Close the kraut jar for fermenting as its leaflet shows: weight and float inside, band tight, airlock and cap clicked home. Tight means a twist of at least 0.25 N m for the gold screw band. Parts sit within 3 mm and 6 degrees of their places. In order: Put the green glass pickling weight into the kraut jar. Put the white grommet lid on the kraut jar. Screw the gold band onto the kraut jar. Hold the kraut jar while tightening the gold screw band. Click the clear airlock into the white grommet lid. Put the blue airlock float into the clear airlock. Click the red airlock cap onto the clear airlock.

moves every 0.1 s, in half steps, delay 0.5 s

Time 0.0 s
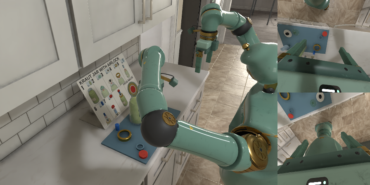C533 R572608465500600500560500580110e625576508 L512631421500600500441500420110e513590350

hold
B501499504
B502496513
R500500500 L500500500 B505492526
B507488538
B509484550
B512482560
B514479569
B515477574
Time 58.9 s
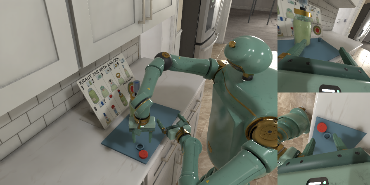C533 R504683424500600503400500500060e530610489 L538679465466500594594500534110e544664343

R502502499
R503518498
R507536496
R505544497
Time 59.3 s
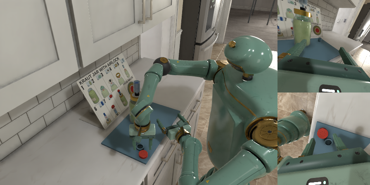C533 R504690422500600500400500500060e529617488 L538679465466500594594500534110e544664343

R502542499
R502528499
hold
hold
R500500500
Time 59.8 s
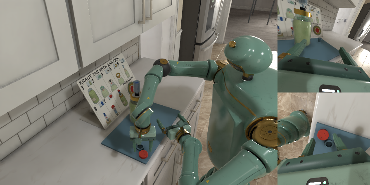C533 R504694422500600500400500500060e529619487 L538679465466500594594500534110e544664343

R500500500500500500470
hold
hold
hold
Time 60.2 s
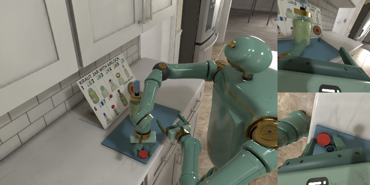C533 R505700421500600500400500500060e529623486 L538679465466500594594500534110e544664343

hold
hold
R501476502
R501448504
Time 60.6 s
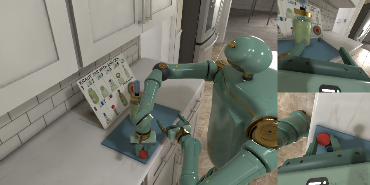C533 R505700421500600500400500500042e529623486 L538679465466500594594500534110e544664343

R503422512
R507408522500500500500
R508400533
R509400542
R508402550
R508406555
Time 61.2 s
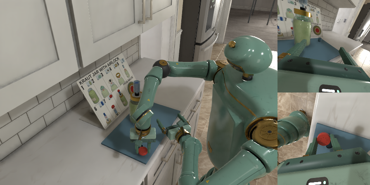C533 R505693422500600500400500500042e529620487 L538679465466500594594500534110e544664343

R505410562
R506414566
R504416570
R501420577
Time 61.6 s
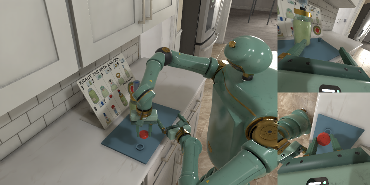C533 R506672430499600500400499500042e531607495 L538679465466500594594500534110e544664343

R497426582
R495432585
R490440592
R483450596
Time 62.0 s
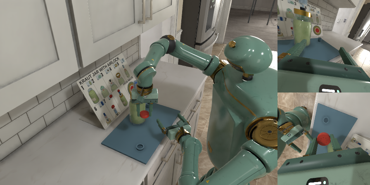C533 R507653443499600500400499500042e537596507 L538679465466500594594500534110e544664343

R476464596
R472476594
R473488581
R477494562
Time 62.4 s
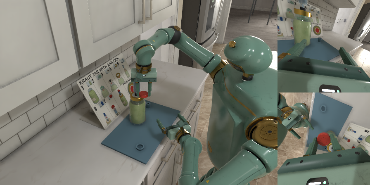C533 R506638460500600500400500500042e545588519 L538679465466500594594500534110e544664343

R486498533
hold
hold
hold
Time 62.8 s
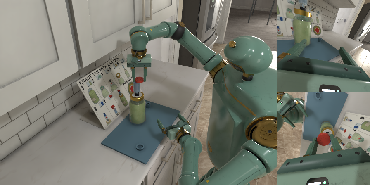C533 R500631480500600500400500500042e552586529 L538679465466500594594500534110e544664343

R500516500
R499532498
R499530498
R502520499
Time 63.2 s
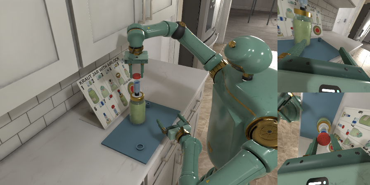C533 R498631486500600500400500500042e553586532 L538679465466500594594500534110e544664343

R502514499
R502512499
R500510500
R501510502
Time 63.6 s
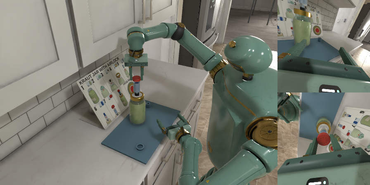C533 R498636486500600500400500500042e553588532 L538679465466500594594500534110e544664343

R503508501
R502506499
hold
R500504500
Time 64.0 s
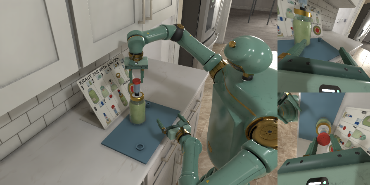C533 R498639486500600500400500500042e552590533 L538679465466500594594500534110e544664343

hold
L500500500
hold
R500506500
R500508500
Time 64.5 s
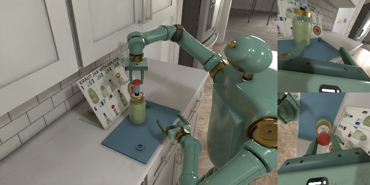C533 R498640486500600500400500500042e552591534 L538679465466500594594500534110e544664343

R500512500
R500516500
R500516500
hold
R500510500
R500504500
R500498500
R500496500
R500494500
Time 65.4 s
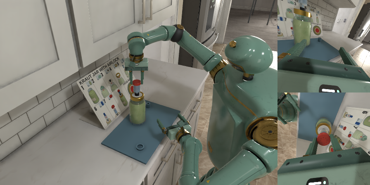C533 R498640486499600500400499500042e552591534 L538679465466500594594500534110e544664343

hold
hold
R503494501498500501514
hold
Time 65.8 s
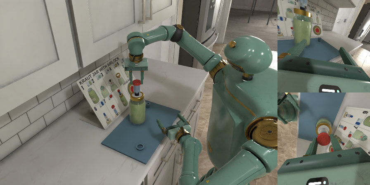C533 R498640486500600500400500500042e552591534 L538679465466500594594500534110e544664343

R502494499500500500500
hold
R500498500
R501478502
R506456498500500500540
R524444486500500500540
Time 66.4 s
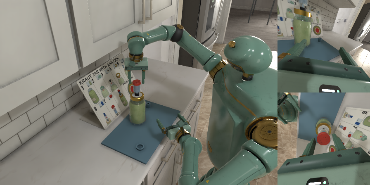C533 R498640486500600499400500500056e552591534 L538679465466500594594500534110e544664343

R547446473500500500537
R566462462
R576478458
R569488463e518484505
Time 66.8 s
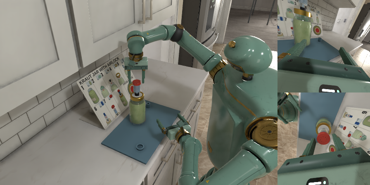C533 R498638486500600500400500500056e552590534 L538679465466500594594500534110e544664343

R551494472
R528498484
R510500493
hold
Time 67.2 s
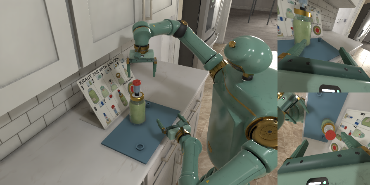C533 R506627481500600500400500500110e556584533 L538679465466500594594500534110e544664343

hold
hold
hold
hold
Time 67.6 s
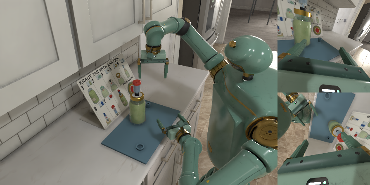C533 R517626475499600500400499500110e558582534 L538679465466500594594500534110e544664343

hold
hold
hold
hold
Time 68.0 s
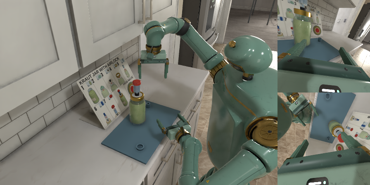C533 R517626475500600500400500500110e558582533 L538679465466500594594500534110e544664343

hold
hold
hold
hold
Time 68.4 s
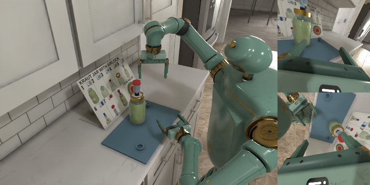C533 R517626475500600500400500500110e558582533 L538679465466500594594500534110e544664343

hold
hold
hold
hold
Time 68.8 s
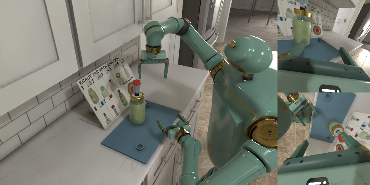C533 R517626475500600500400500500110e558582533 L538679465466500594594500534110e544664343

done
